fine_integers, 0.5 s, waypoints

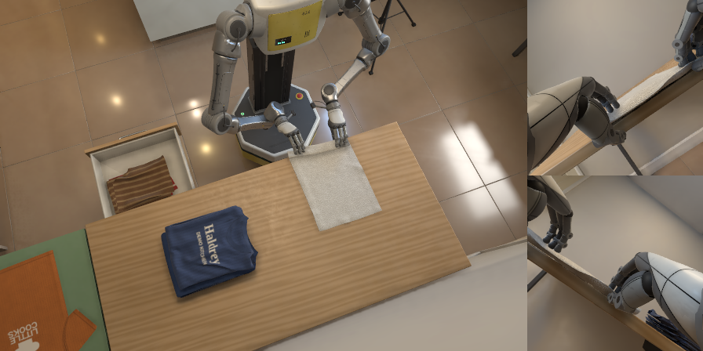R 478 -71 812, 87 9 -48, 47 9 88, 3, tips 18 44 132, 25 63 135, 6 62 136, -12 57 132. L 492 104 807, 69 -8 -71, -71 9 -70, 46, tips 14 -20 134, 25 -82 135, 7 -82 135, -12 -83 132. Base. Camera 1081 -469 2459, -31 11 -94, 33 94 0
47813,-7138,81208,14538,16885,9639,277,1755,4359,13246,2451,6328,13483,648,6184,13592,-1154,5746,13169,49222,10414,80712,-16682,18886,-7688,4601,1353,-1972,13384,2482,-8192,13501,652,-8195,13512,-1164,-8257,13169,0,0,0

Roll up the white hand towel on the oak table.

47838,-7087,81079,14526,16766,9758,0,1811,5748,12707,2289,5292,13060,579,5337,13210,-1145,5415,13037,48686,10460,79916,-15948,18124,-8447,2638,1454,-2834,13386,2496,-7459,13526,655,-7475,13544,-1164,-7501,13169,7,-11,1
